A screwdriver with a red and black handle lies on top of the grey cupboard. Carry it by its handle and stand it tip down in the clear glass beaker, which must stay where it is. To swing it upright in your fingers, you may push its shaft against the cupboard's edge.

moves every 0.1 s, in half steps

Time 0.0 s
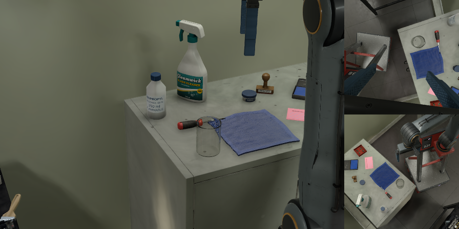C529 R547636578500600499502501600128e573579477

hold
R497502508
R489506522500498500500
R479514543499494503500
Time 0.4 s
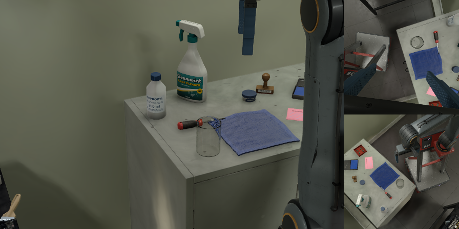C529 R545637581499600499501501600128e572580479

R469524562500490504500
R463538575500490504500
R460548578498490505460
R460556578498488505460
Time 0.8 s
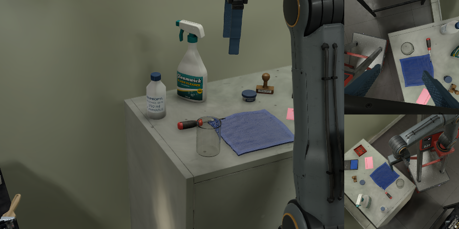C529 R537646598496600497493503600096e568583496

R462562576500488504460
R465568573502488506464
R466572570500488506500
R465576564500488506500
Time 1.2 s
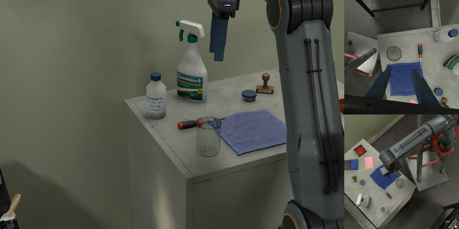C529 R529661614492600496483503599052e563590513

R466580561500488506500
R470582555500488506500
R472586552502490506500
R472588548502490506500
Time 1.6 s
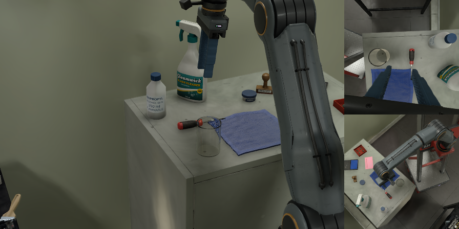C529 R522680626489599495475502597052e559599526

R472590544500488506500
R474594538500488506500
R478596531502488506500
R480590521502490506500
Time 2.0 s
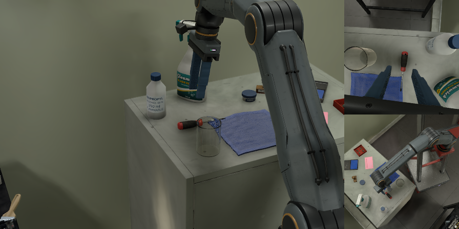C529 R517701633485599494466501594052e556609537

R486578512501492504500
R491556506501496502500
R494538502
R497520499
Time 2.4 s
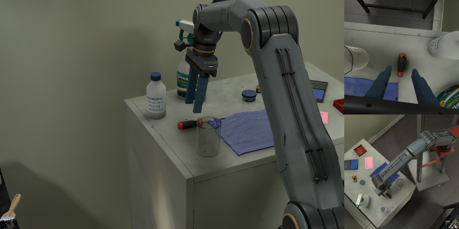C529 R515712635484599493463500593052e554613541

hold
hold
R500500500
R497510499
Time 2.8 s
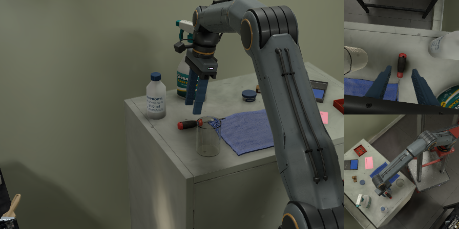C529 R515713634484599494463500593052e554613541

R492520497
R489536494
R487546494501498502500
R488546496
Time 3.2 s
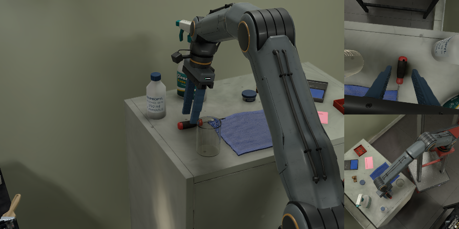C529 R512722633484598493463500593052e553615543

R490538497
R495528498
R497518497
hold
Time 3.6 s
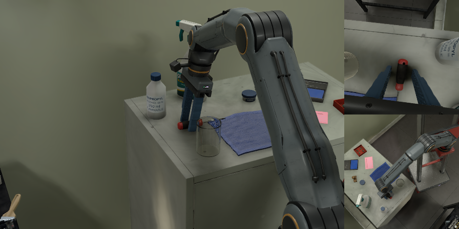C529 R511727633483598493462500593052e552617544

hold
R502498499500500500460
R500500500500500500460
R500500500500500500460
R500500500500500500460
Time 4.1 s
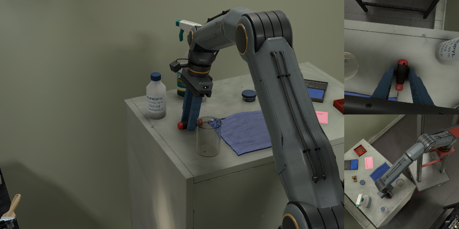C529 R511727633483598493463500593026e552617544

R500500500500500500474
hold
hold
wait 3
R499484498
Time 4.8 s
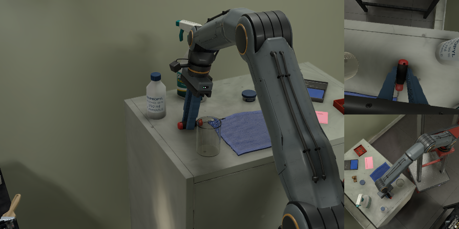C529 R511727633484598493463500593024e552617544

R500468496499502503500
R500442485495502509500
R500424472490500513500
R497410460487500520500
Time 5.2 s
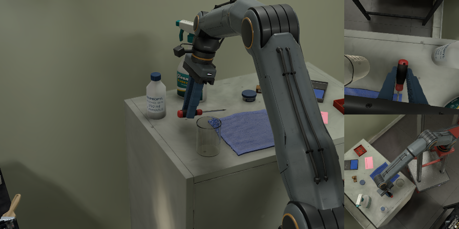C529 R511713628476597489463501593024e555612540

R495412450482500529500
R498416447481498533500
R496426448481498533500
R496432448481498533500
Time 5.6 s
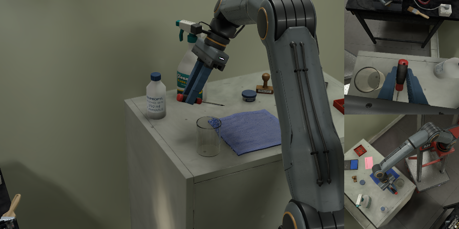C529 R510695617454586477462504592024e562605535

R497438449482496535500
R497442449484498535500
R496446452484498535500
R496448452486498536500
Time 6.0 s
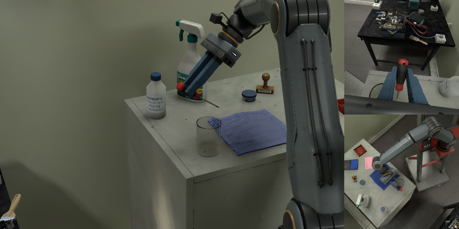C529 R509683607434568467459505591024e568601531

R497452456486500536500
R499456455486500536500
R498462458488500535500
R498468464491502532500
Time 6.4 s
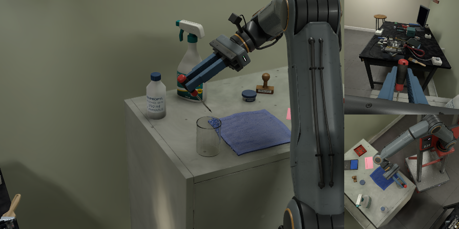C529 R509673597419545463459501591024e572598527

R499478470493502526500
R501494480494502517500
R499502487496500510500
R500504494498500505500
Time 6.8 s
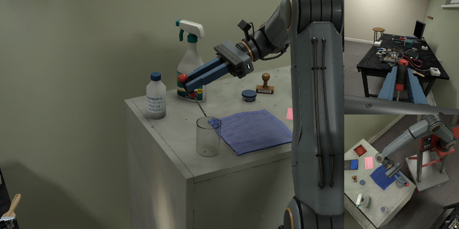C529 R509672593414533463460500592024e574598527

hold
hold
hold
R503510501
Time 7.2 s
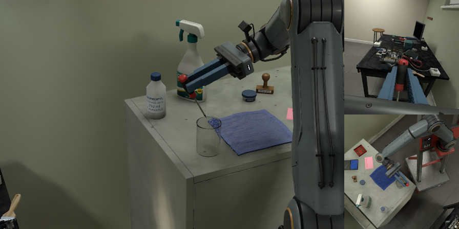C529 R509672593413533463461500592024e574598527

R508522503
R516540507
R521554509500498500500
R523562510
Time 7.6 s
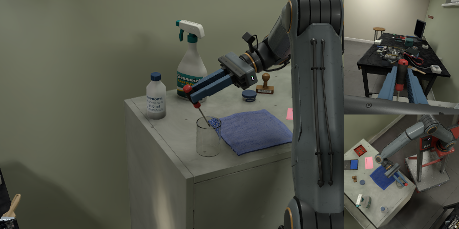C529 R512682595414533462460500592024e575601531

R523562508
R520558507
R516552507
R510542504
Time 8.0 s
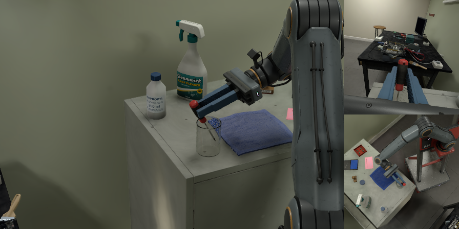C529 R516694596414533462460500592024e577607538

R505532502
R503522501
R503514501
hold
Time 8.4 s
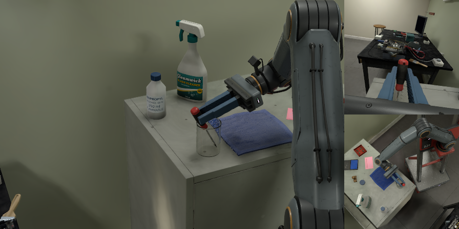C529 R517699597414533462460500592024e577610541

hold
hold
R499500498500500500538
hold
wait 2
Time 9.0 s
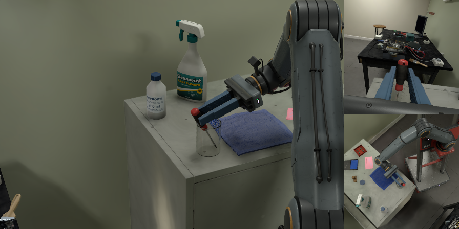C529 R517699597414533462460500592041e577609541

hold
hold
R503496503
R513490506
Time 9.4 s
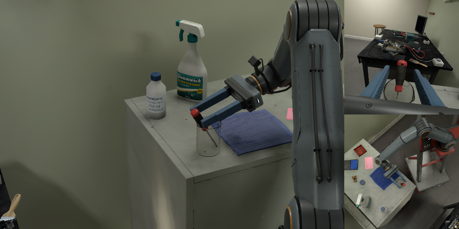C529 R517698597414533462460500592062e577610541

R526482511
R542470518
R555460523
R562452527
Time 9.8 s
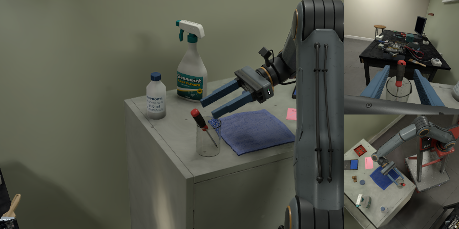C529 R526692601414533462460500592062e581609540

R560454525
R550460523
R537468517
R525480509
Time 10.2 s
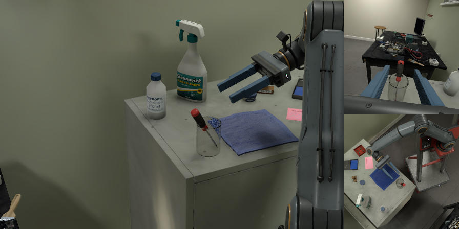C529 R537683606414533462460500592062e586610540

R515488505
hold
hold
hold
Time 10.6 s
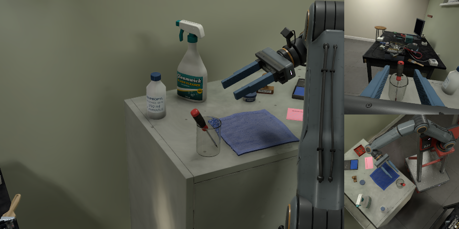C529 R539682606414533462460500592062e587610540

hold
hold
hold
hold
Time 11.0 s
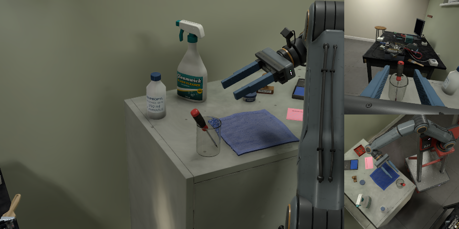C529 R539682606414533462460500592062e587610540

hold
hold
hold
hold
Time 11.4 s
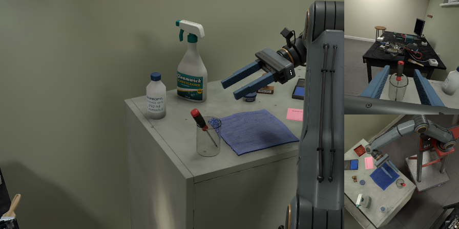C529 R539682606414533462460500592062e587610540

done
